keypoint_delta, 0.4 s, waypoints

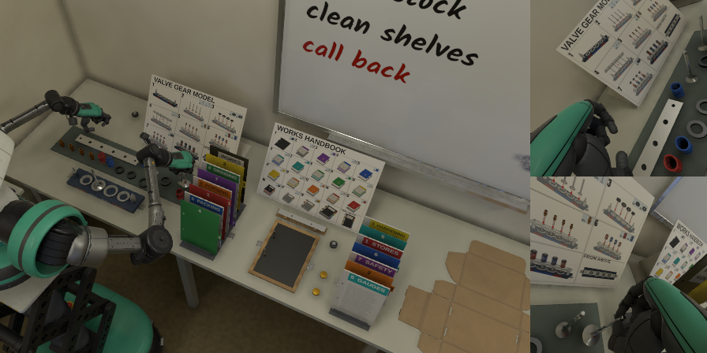R -256 1445 1093, 6 100 4, 87 -7 48, 0, tips 17 35 106, 19 53 108, 7 44 63, -10 41 57, -22 41 52. L -608 1424 1276, 0 100 0, -82 0 -57, 16, tips 17 -25 107, 17 -69 108, 6 -43 74, -10 -40 66, -21 -39 59. Base. Camera 1576, 2 80 60, 100 -3 0

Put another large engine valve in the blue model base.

R434477505485498484487501497t501505498i501496498m500500500r500501499l501499500 L499500499497500498505500503t500500500i500500500m500500500r500500500l500500499 B500500499
